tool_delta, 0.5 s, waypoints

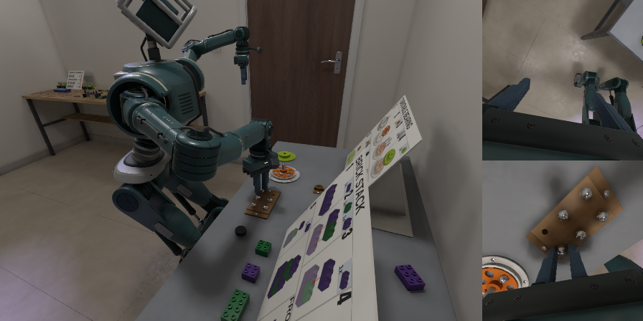R 40 466 694, -1 100 -1, -80 -1 -59, 21. L 4 215 1311, 0 100 0, -7 0 -100, 110. Base. Camera 490, -3 46 89, 100 6 0

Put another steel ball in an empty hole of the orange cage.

R500500492500500500479 L500501500 B500500500
